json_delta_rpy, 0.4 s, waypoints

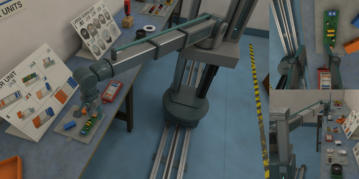R 811 -410 112, 0 1 -100, -1 -100 -1, 37. Base. Camera 1201 -77 780, -65 -24 -72, -34 94 0

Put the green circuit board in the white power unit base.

{"arm": {"position": {"x": -11.0, "y": -41.9, "z": -25.9}, "rotation": {"roll": -0.2, "pitch": 0.0, "yaw": 0.0}}, "base": {"forward": -0.1, "left": 0.0, "turn_left": 0.0}}
